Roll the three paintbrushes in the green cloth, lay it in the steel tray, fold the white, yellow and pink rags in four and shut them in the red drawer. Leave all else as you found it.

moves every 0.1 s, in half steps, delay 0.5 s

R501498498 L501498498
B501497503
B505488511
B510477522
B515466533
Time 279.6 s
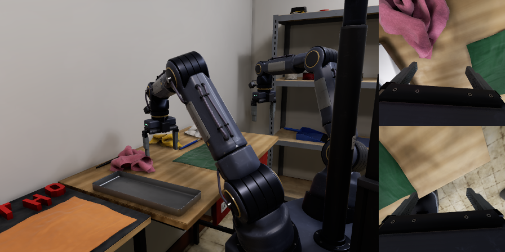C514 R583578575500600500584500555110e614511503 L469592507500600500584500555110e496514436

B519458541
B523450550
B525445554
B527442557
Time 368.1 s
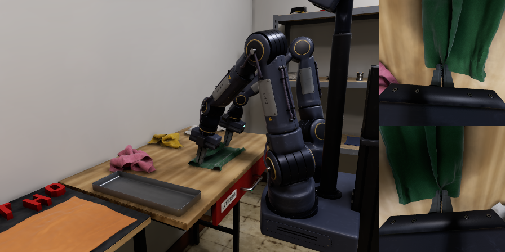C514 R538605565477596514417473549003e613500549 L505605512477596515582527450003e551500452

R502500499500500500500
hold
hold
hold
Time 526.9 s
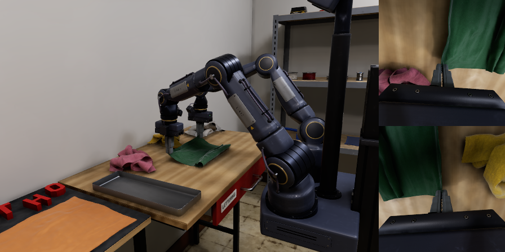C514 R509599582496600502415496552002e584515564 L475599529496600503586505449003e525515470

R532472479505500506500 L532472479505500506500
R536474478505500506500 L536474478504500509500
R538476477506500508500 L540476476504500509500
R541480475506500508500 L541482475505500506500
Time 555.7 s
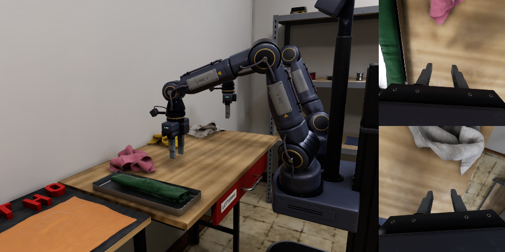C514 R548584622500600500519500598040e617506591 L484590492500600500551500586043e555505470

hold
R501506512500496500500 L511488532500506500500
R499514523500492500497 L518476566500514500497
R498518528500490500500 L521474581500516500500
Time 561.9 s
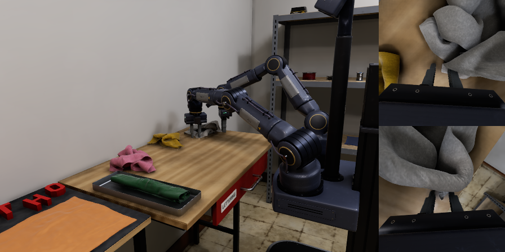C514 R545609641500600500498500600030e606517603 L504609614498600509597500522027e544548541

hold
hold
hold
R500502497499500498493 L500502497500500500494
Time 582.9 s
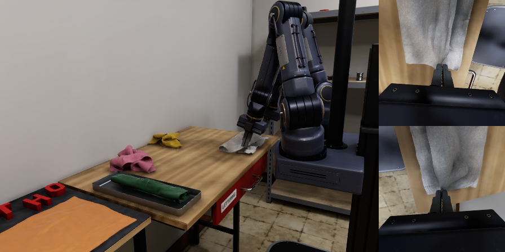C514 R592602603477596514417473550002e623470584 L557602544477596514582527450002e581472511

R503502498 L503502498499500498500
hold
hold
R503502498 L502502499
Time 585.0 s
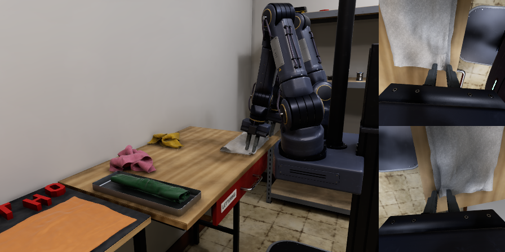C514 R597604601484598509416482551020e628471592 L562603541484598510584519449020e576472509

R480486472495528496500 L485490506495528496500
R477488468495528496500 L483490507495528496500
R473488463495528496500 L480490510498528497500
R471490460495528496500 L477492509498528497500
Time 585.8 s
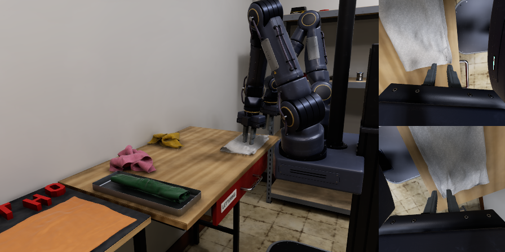C514 R592595594494600506435491576020e636470591 L558596543493600506564509424023e559473496

R473496456495528496500 L478496511495528496500
R474498457495528496500 L478498511495528496500
R475498459497528500500 L480498510498528497500
R477500458500530500500e470498465 L483500510502530496500
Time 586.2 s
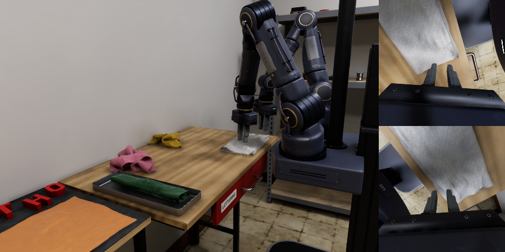C514 R586594585496600504451495587020e631470589 L553595545497600504549505413023e554475495

R478500456503530500500 L481500508504530495500
R477500455503530500500 L481500508504532495500
R478502456503530500500 L481502508503530498500
R477504455504530499500 L483502510503530498500
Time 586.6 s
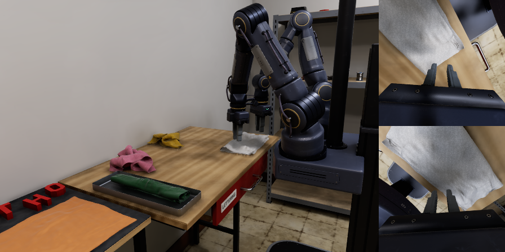C514 R579593576500600501470499595020e623470586 L548594548500600500529501404023e548477495

R479504454503530500500 L483502510502530496500
R478504452503530500500 L483504510504532495500
R478506452503530500500 L483504510504532495500
R478508449503532500500 L481504508502530496500
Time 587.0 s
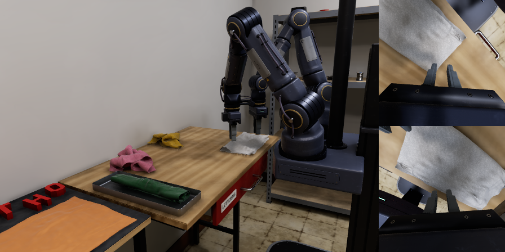C514 R574593567500600502493498600020e617470578 L543594550503600502507501400023e543480494

R478508449502530499500 L484506509502530496500
R478508449502530499500 L484506509503530498500
R478510446503530500500 L483508510505530496500
R481512450503528500500 L483508510504530495500
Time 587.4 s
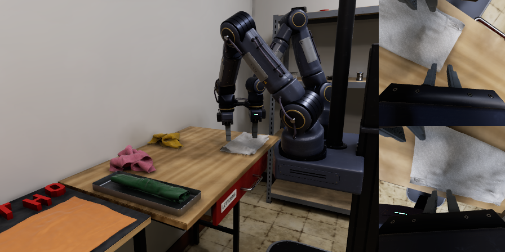C514 R569594557502600505516495599020e611471568 L539595552507600503483504402023e538484493

R488508467503518500500 L489506505500520497500
hold
R502498499498502501500
hold
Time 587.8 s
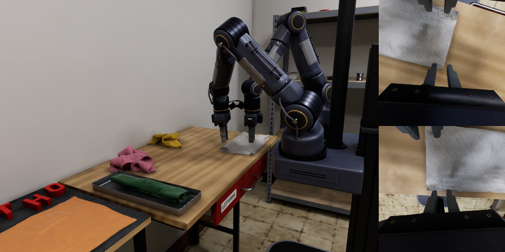C514 R564596546504600506539493592020e605474557 L535596554511599502461506408023e533488493

R501500502 L503500500
R499514506 L504512502
R495528511500500500503 L507526503
R494534509 L507532500
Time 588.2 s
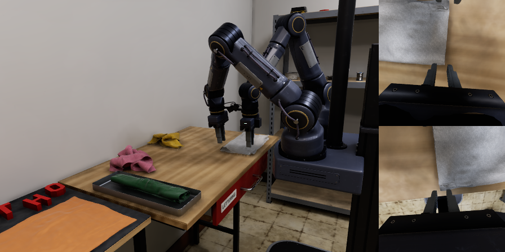C514 R561598538505600508551491586020e602477550 L532598556513599502448509415023e529492493

R495530506 L504528499
R500526503 L504524499
R501520502 L503522500
R503514500 L503516500
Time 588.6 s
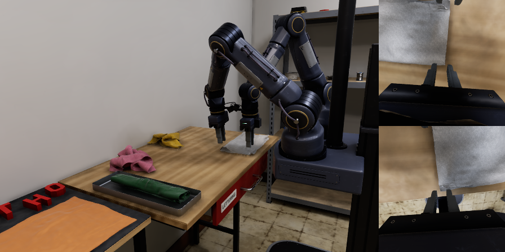C514 R560600539504600507552492585020e599478550 L533600556513599502448508415023e528493495

R503512500 L503510500
L503504500
hold
hold
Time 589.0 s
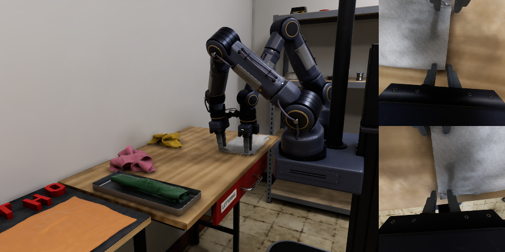C514 R559606540505600507552491585023e595481549 L533605556513599502448508415023e527495497

R502500499500500500493 L500500500500500500493
hold
hold
L503498500500500500504
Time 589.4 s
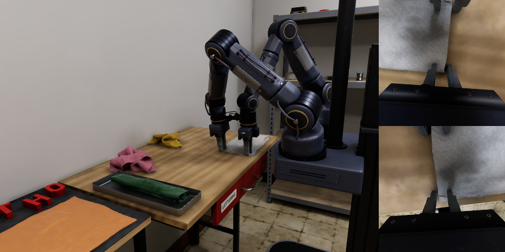C514 R559609541505600507551491585023e594482548 L533608556513599502448508415023e526497498

hold
hold
R501498502500500500497 L502498499500500500496
hold
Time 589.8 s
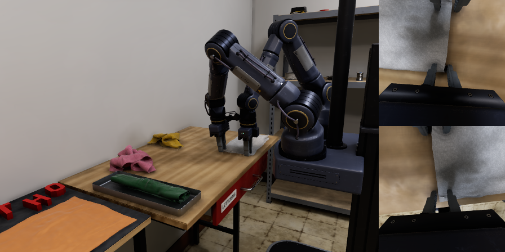C514 R559609540505600507551491585023e594482548 L533608556513599502448508415021e526497498

hold
hold
R502500499
hold
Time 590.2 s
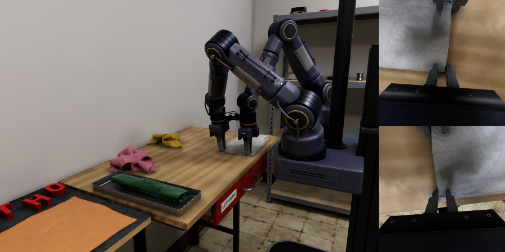C514 R559609540505600507551491585014e594482548 L533608556513599502448509415017e526497498

R503500500500498500495 L503500500501500502495
hold
R502500499501500502495 L503498500500500500497
hold
L502500499
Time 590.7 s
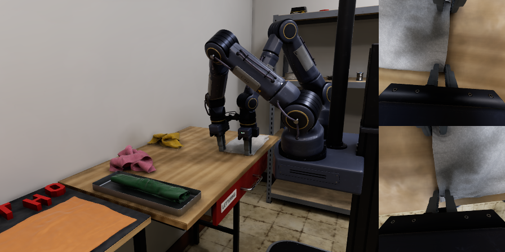C514 R559609541505600507551491585014e594482548 L533608556513599502448509415013e526497498

R503500500500500500497
L502500499500500500497
R503500500500500500497 L501500502500500500504
R501500502500500500497
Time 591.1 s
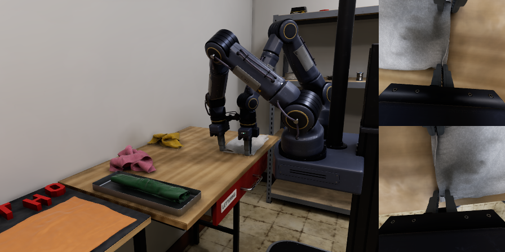C514 R559609540504600508551491586010e594482548 L533608556513599502448509415002e526496498

L502498499
R501500502500500500497
R503500500
hold
R500504500498500501497 L501500502
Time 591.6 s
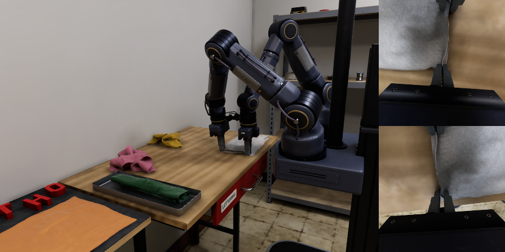C514 R559609540504600508551491586007e594482547 L533608556513599502448509415002e526497498

hold
hold
hold
R505488504498500501500 L505484504498500501500
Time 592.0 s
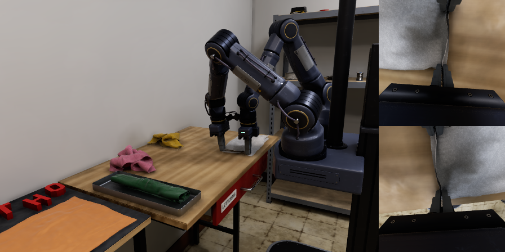C514 R559608540505600508551491586003e594482548 L533608556513599502448509415002e526497498

R507472510497500502504 L509468509497500502500
R511464515497500502500 L511460515495500504500
R512460516497500502500 L513460518495500504500
R514460519494500502500 L514460519495500504500
R518460524494500502500 L516460523495500504500
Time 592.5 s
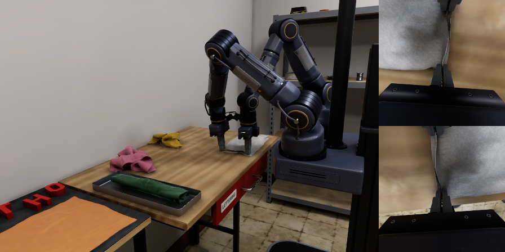C514 R559608541504600508551491586002e594482548 L533608556513599502448509415002e526497498

R518458529494500505500 L520458530495500504500
R519462530495500504500 L519462530495500504500
R514476519 L514476519497500502500
hold
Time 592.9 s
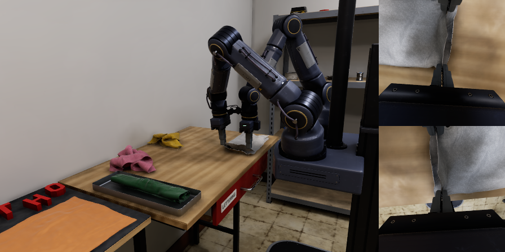C514 R561601543503600505551494586002e600477553 L535601559511599499448505415002e530493499

R502500499500500500500 L502498499
hold
hold
R502498499
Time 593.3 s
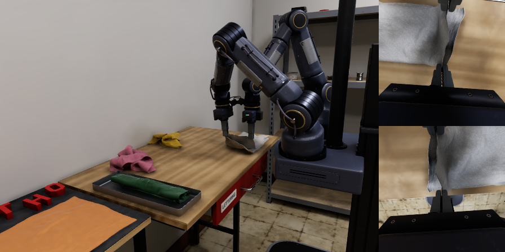C514 R564593549500600500551500586002e610472563 L538592565509600496448501415002e534491502

hold
R497506492502500499500 L500502497
R492516481508500497500 L498504494502500499500
R488522477511500495500 L496506491
